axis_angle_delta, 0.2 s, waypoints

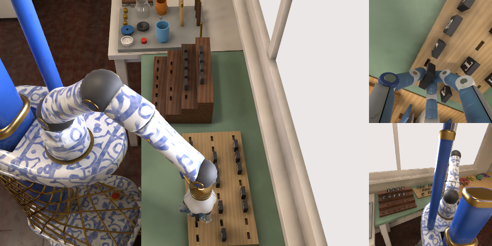R 534 -72 90, 0 0 -100, 93 37 0, 7, tips 0 -17 146, 6 6 145, -6 6 144. Base. Camera 638 -535 1218, -19 55 -81, 94 33 1

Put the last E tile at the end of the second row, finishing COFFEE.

position: -1.1 2.8 3.6; rotation: 0.05 0.99 -0.10 0.6; gripper: 0.0; thumb: 0.0 1.3 -0.6; index: -0.9 -0.9 -0.7; middle: 0.6 -0.9 -0.5
base: 0.0 0.0 0.0
